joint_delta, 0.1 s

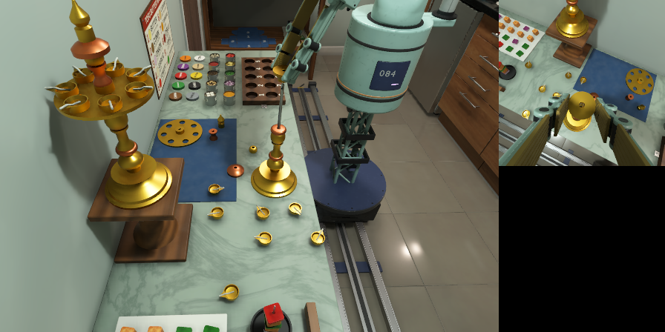R joints 35 22 130 -71 17 -76, 525 -458 389, 14 -43 -89, -95 -31 0, 50. Torso joints 274. Camera 1197 -564 726, -71 2 -70, 3 100 1

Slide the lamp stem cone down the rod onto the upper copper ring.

R499507504464497538490
